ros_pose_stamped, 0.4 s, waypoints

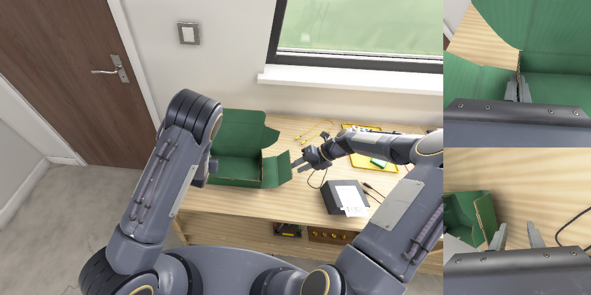R 523 -252 54, 0 54 -84, -1 -84 -54, 36. L 545 119 42, 78 -3 -63, -3 -100 0, 2. Base. Head 6 52. Camera 48 5 766, 61 7 -79, 11 -99 0
right_pose: {position: {x: 0.5230, y: -0.2521, z: 0.0539}, orientation: {x: -0.959, y: 0.005, z: 0.004, w: 0.282}}
right_gripper: {position: 0.0363}
left_pose: {position: {x: 0.5446, y: 0.1191, z: 0.0415}, orientation: {x: 0.902, y: -0.015, z: 0.431, w: 0.007}}
left_gripper: {position: 0.0023}
base: {forward: 0.0000, left: 0.0000, turn_left: 0.000}
head: {pan: 0.106, tilt: 0.910}

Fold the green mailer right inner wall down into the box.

right_pose: {position: {x: 0.5301, y: -0.2013, z: 0.0527}, orientation: {x: -0.947, y: 0.004, z: 0.003, w: 0.322}}
left_pose: {position: {x: 0.5445, y: 0.1191, z: 0.0374}, orientation: {x: 0.899, y: -0.014, z: 0.437, w: 0.010}}
left_gripper: {position: 0.0000}
base: {forward: -0.0003, left: 0.0001, turn_left: 0.000}
head: {pan: 0.104, tilt: 0.910}
